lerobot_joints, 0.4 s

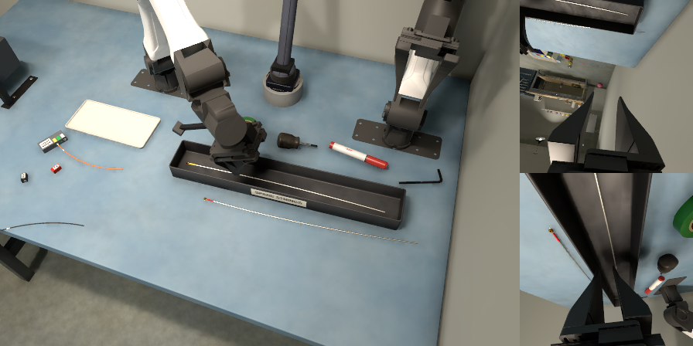R joints 48 15 103 45 72 -42, 293 -7 856, -3 42 -91, -100 -4 2, 21. L joints 2 -46 103 76 88 0, 212 288 1073, 72 -6 -69, 6 100 -2, 39. Camera 768 251 1592, -53 -23 -82, -34 94 -4
{"right_j1.pos": 47.9, "right_j2.pos": 14.6, "right_j3.pos": 103.2, "right_j4.pos": 44.7, "right_j5.pos": 72.2, "right_j6.pos": -41.7, "right_grip.pos": 28, "left_j1.pos": 2.4, "left_j2.pos": -45.5, "left_j3.pos": 102.7, "left_j4.pos": 76.2, "left_j5.pos": 88.4, "left_j6.pos": 0.5, "left_grip.pos": 52}

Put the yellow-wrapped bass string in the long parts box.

{"right_j1.pos": 39.4, "right_j2.pos": 20.4, "right_j3.pos": 95.5, "right_j4.pos": 51.1, "right_j5.pos": 72.4, "right_j6.pos": -47.9, "right_grip.pos": 28, "left_j1.pos": 2.4, "left_j2.pos": -45.5, "left_j3.pos": 102.7, "left_j4.pos": 76.2, "left_j5.pos": 88.4, "left_j6.pos": 0.5, "left_grip.pos": 52}
